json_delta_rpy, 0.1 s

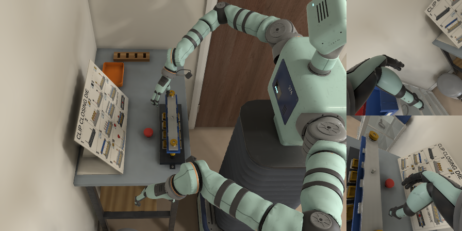R 474 -213 159, -1 0 -100, 69 72 -1, 60, tips 13 3 104, 20 75 105, 6 76 105. L 499 321 323, 0 0 -100, -100 0 0, 81, tips 13 10 103, 18 -89 104, 3 -90 105. Base. Camera 504 681 1195, -6 -61 -79, -100 3 5

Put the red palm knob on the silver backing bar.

{"right": {"position": {"x": 11.6, "y": 15.0, "z": -13.1}, "rotation": {"roll": 0.0, "pitch": -0.1, "yaw": 4.2}, "grip": 0.75}, "left": {"position": {"x": 0.1, "y": 0.4, "z": -0.1}}}
